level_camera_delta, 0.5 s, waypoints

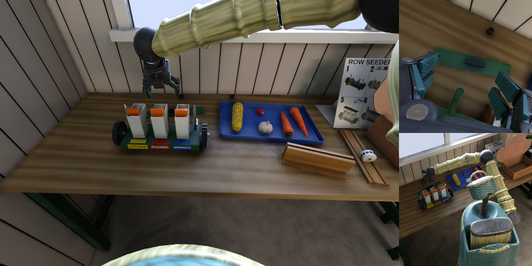R -143 342 626, -5 86 50, 100 1 9, 94. Base. Camera 494, 0 67 74, 100 0 0

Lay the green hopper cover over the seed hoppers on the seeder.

R531586564499494500500 B500500500
